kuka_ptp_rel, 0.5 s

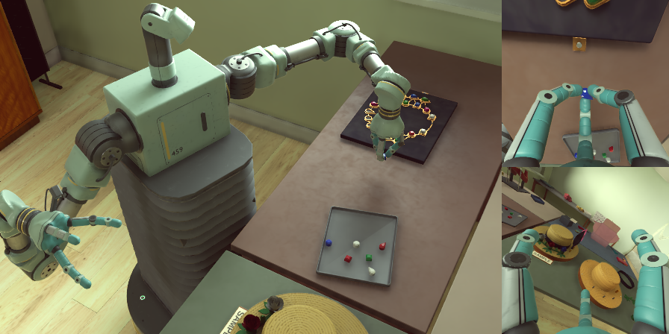R joints -6 38 75 143 -105 95 -127, 314 -383 293, 90 43 -7, 43 -90 5, 142, tips 0 -82 147, 71 41 147, -71 41 147. L joints 79 87 -80 110 -126 108 43, 361 498 66, 0 0 -100, 59 81 0, 11, tips 0 13 147, 11 -7 146, -12 -8 146. Torso joints 248. Base. Camera 1154 -557 1222, -60 43 -68, 62 78 -6

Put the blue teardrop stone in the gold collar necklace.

R: PTP_REL {A1 0.01, A2 0.02, A3 -0.11, A4 -0.02, A5 -0.07, A6 -0.04, A7 0.01}
L: PTP_REL {A1 -2.41, A2 9.48, A3 -0.86, A4 -4.41, A5 3.56, A6 -4.72, A7 8.28}
L: GRIP(0.0)
